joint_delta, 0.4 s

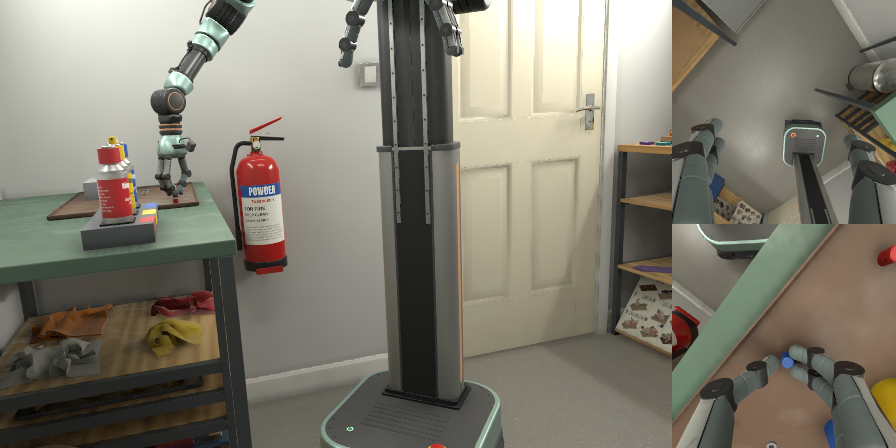R joints -43 60 80 68 -41 -11, 188 -592 884, 3 -1 -100, 100 -1 3, 11, tips 0 -14 145, 12 14 146, -12 14 146. L joints 39 -1 76 0 -115 90, 596 232 1135, 0 0 -100, 0 -100 0, 126, tips 0 75 145, 12 -74 147, -12 -74 147. Torso joints 945. Base. Camera 1282 506 1058, -86 -48 -20, -47 88 -6

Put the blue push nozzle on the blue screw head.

R500500500500500500489t500505500i500495500m500495500 B500500500
